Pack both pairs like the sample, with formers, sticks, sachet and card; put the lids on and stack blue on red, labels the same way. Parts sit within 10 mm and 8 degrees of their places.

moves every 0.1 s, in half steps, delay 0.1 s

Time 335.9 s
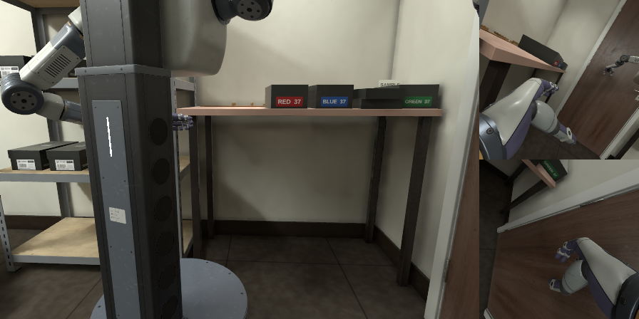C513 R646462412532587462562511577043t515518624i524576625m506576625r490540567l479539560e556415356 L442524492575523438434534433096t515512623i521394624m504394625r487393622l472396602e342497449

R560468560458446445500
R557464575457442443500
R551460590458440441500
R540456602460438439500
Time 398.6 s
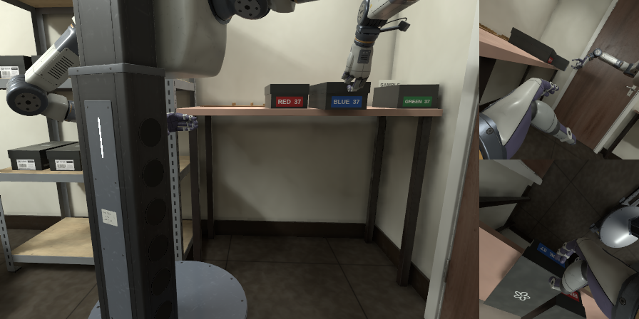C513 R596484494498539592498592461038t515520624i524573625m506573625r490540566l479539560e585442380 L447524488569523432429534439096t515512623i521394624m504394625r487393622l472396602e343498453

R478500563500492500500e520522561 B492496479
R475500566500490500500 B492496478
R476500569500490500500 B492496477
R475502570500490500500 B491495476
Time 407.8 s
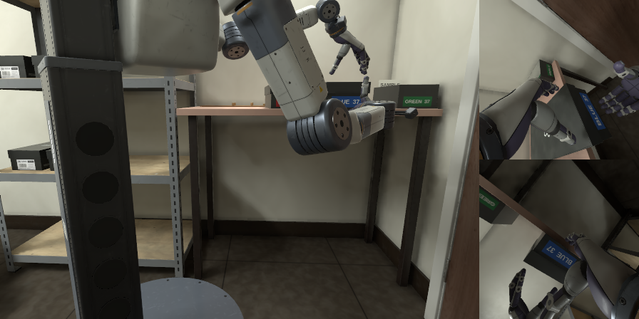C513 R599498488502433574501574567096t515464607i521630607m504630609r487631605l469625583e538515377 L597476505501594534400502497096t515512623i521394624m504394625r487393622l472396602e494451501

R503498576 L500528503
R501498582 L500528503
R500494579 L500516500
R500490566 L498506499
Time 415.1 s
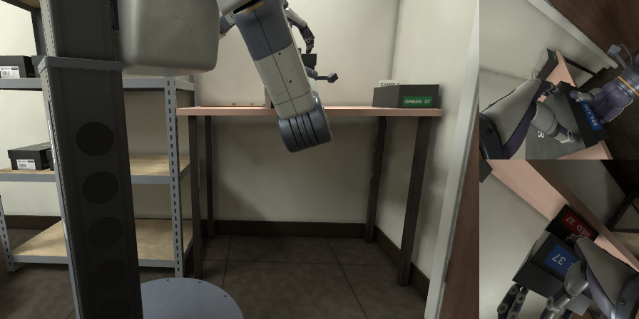C513 R551472516500433574501574567096t515464607i521622612m504622613r487631604l470623585e533514389 L548457510500594534400502496096t517511623i522402626m504394625r487393622l472396602e458445530

Ri500507496m500506497 Li499494499
Ri500506496m500507496 Li500497499
Ri500504497
R499504502
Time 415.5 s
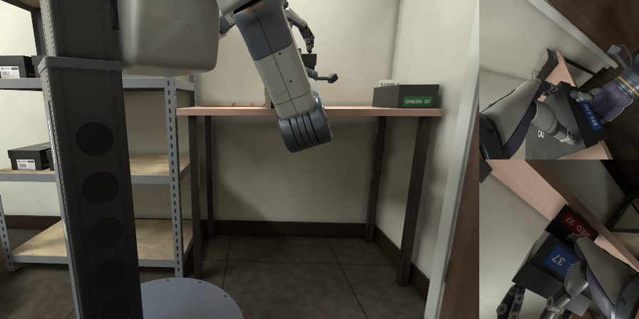C513 R551472516500433574501574567096t515464607i521629608m504628609r487631604l470623586e533514388 L548457510500594534400502496096t515512623i521397625m504394625r487393622l472396602e458445530

Li500497499
hold
hold
hold
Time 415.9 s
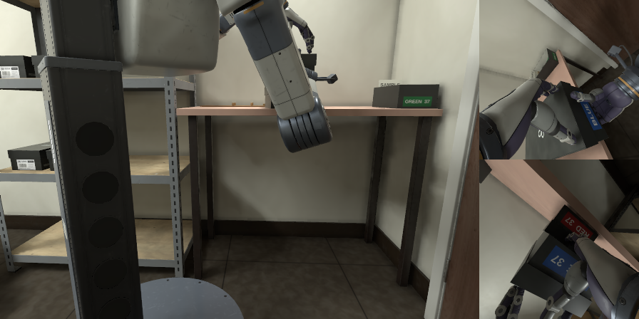C513 R550473516500433574500574567096t515464607i521630607m504630608r487631604l470623586e533514388 L548457510500594534400502496096t515512623i521396625m504394625r487393622l472396602e458445530

Le508514496
Le517536490
Le527554482
Le526552481
Le522540483
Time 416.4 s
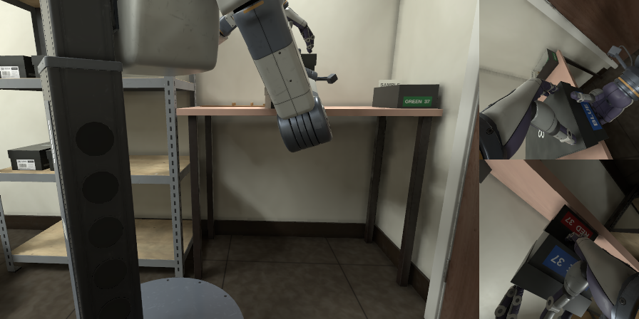C513 R550473516500433574500574567096t515464607i521630607m504630608r487631604l470623586e533514388 L548456510500594534400502496096t515512623i521396625m504394625r487393622l472396602e461451528

hold
hold
hold
R507504473 L499496474500508503500
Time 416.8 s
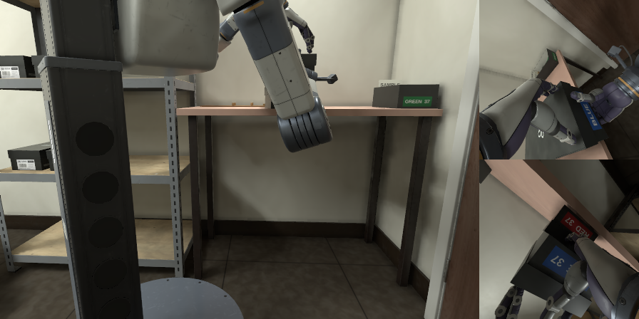C513 R551473516500433574500574567096t515464607i521630607m504630608r487631604l470623586e533514388 L548457510500594534400502496096t515512623i521396625m504394625r487393622l472396602e463456526

R513508443 L496496450502520504500
R523512413 L495512438502534504500
R526514398 L492530445500540503500
R526516394 L495544469499530502500
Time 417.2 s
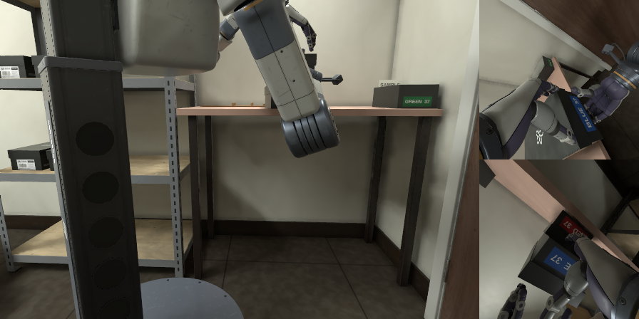C513 R553474506500433574500574567096t515464607i521630607m504630608r487631604l470623586e535516379 L548457502503594535400500508096t515512623i521396625m504394625r487393622l472396602e465456525

R525516400 L497542493
R521512419e535474402 L500532510
R516508443e530474430 L501518520
R508504471e518484464 L501508537
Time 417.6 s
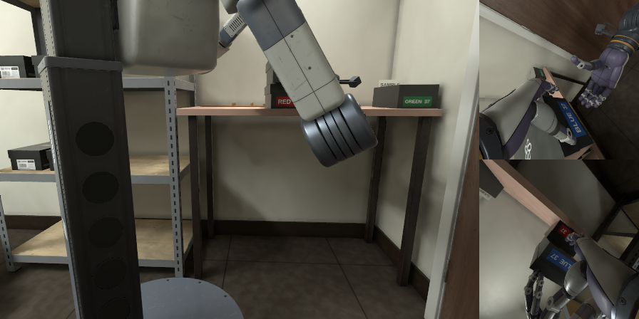C513 R558477486500433575500575567096t515464607i521630607m504630608r487631604l470623586e541513357 L547465499507594534402499521096t515512623i521396625m504394625r487393622l472396602e462462526

Re508494486 L502504553
L502500563
L503502568
R499500502 L503502568t497500500
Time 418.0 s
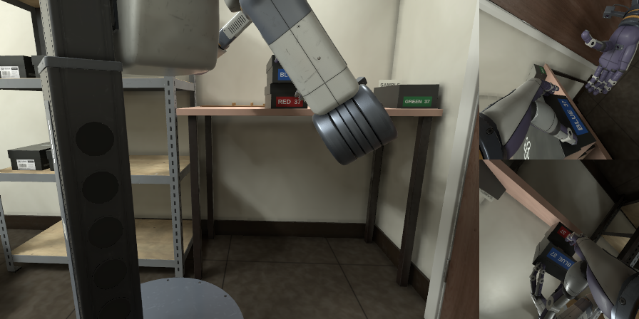C513 R559478483500433574500574567096t515464607i521630607m504630608r487631604l470623586e544511352 L547465508507594534402499521096t517512623i521396625m504394625r488393621l472396602e458462527

L503500568
L502500563t496500500r499500500
L501500557
L502500546t496500500r498501500
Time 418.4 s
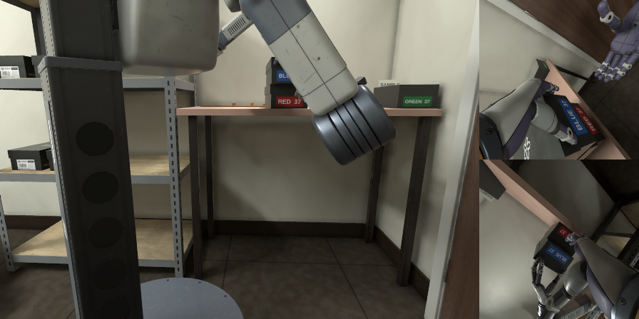C513 R559478483500433574500574567096t515464607i521630607m504630608r487631604l470623586e543511352 L548466520507594534402499521096t517512623i521396625m504394625r488393621l472396602e454461529

L502500536t495500500
L501500520
hold
hold
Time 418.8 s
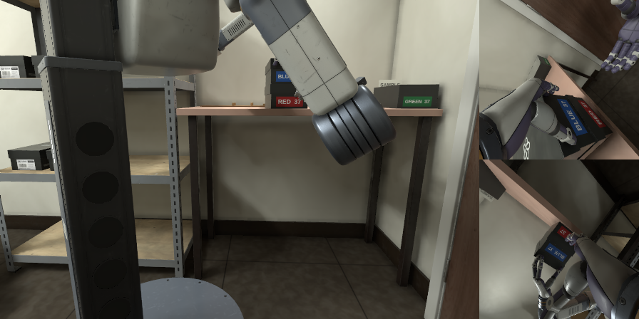C513 R559478483500433574500574567096t515464607i521630607m504630608r487631604l470623586e543511353 L548466527507594534402499521096t515512623i521396625m504394625r487393621l472396602e453461530

Lr500500501
hold
hold
R502498501
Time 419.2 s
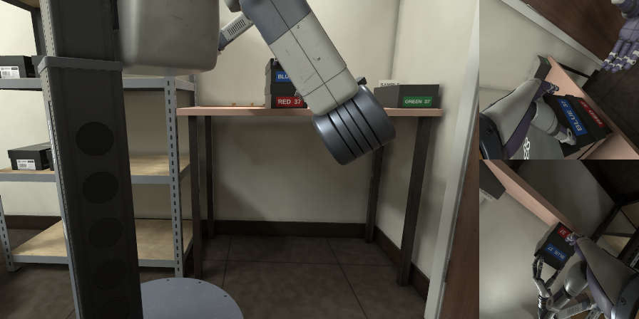C513 R559478483500433574500574567096t515464607i521630607m504630608r487631604l470623586e543511353 L548466527507594534402499521096t515512623i521396625m504394625r487393622l472396602e453461530

Lr500501500
hold
hold
hold
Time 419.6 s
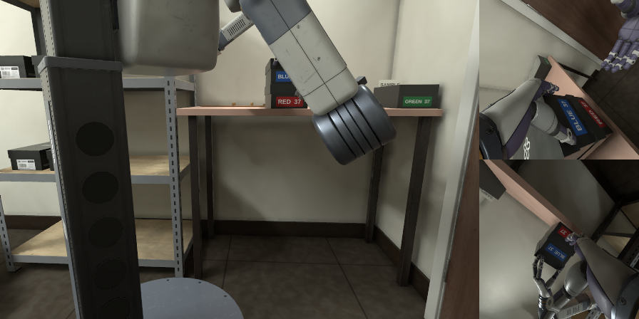C513 R559477483500433574500574567096t515464607i521630607m504630608r487631604l470623586e543511353 L548466527507594534402500521096t515512623i521396625m504394625r487393622l472396602e453461530

hold
hold
hold
L500498473r500500499
L497490442t496500499
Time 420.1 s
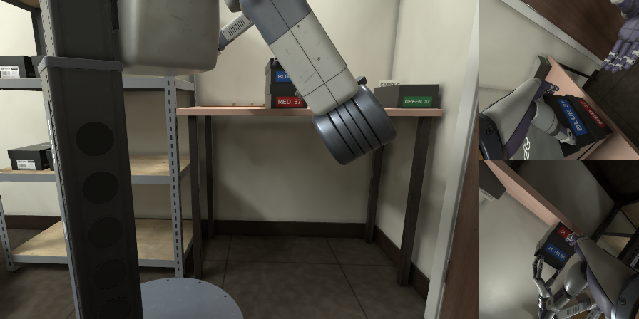C513 R559477483500433574500574567096t515464607i521630607m504630608r487631604l470623586e543511353 L548466527507594534402500521096t515512623i521396625m504394625r487393622l472396602e453461530

L496470412t499500500
L497452404t503500500
L497452417r500500501
L497464442
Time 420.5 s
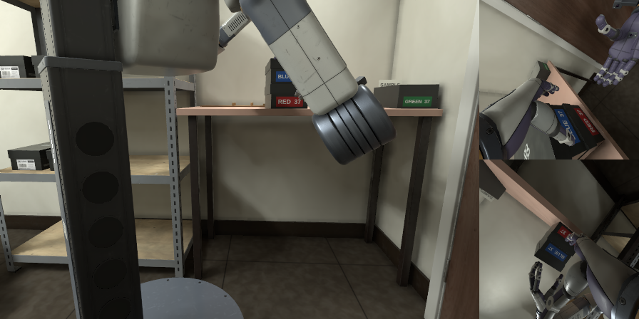C513 R559477483500433574500574567096t515464607i521630607m504630608r487631604l470623586e543511353 L548460513507594534402500521096t513512623i521396625m504394625r487393621l472396602e458459528

L498482469
hold
hold
hold
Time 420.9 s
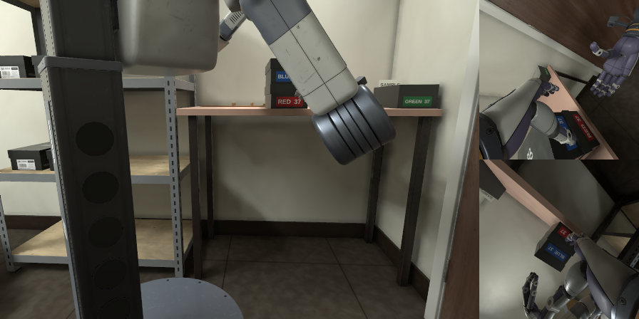C513 R559477483500433574500574567096t515464607i521630607m504630608r487631604l470623586e543511353 L547456505507594534402499521096t515512623i521396625m504394625r487393622l472396602e462456527

hold
hold
hold
hold
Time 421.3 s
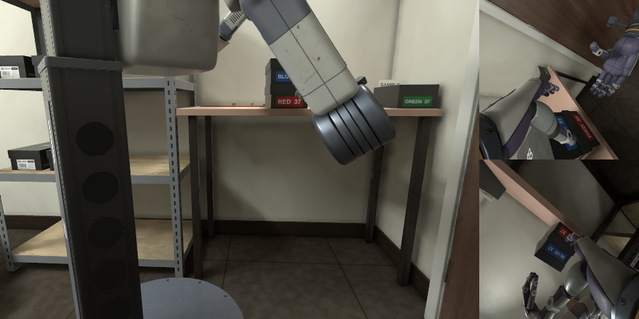C513 R559477483500433574500574567096t515464607i521630607m504630608r487631604l470623586e543511353 L547456505507594534402499521096t515512623i521396625m504394625r487393622l472396602e462456527

hold
hold
hold
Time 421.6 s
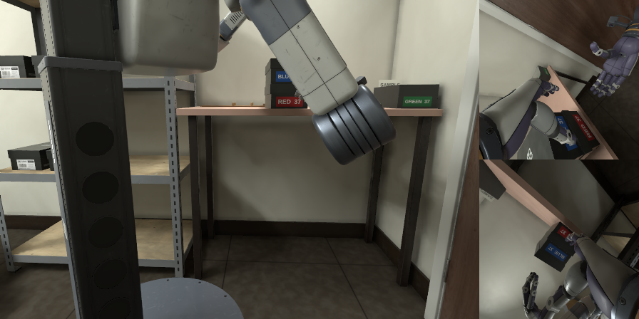C513 R559477483500433574500574567096t515464607i521630607m504630608r487631604l470623586e543511353 L547456505507594534402499521096t515512623i521396625m504394625r487393622l472396602e462456527

hold
hold
hold
hold
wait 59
done
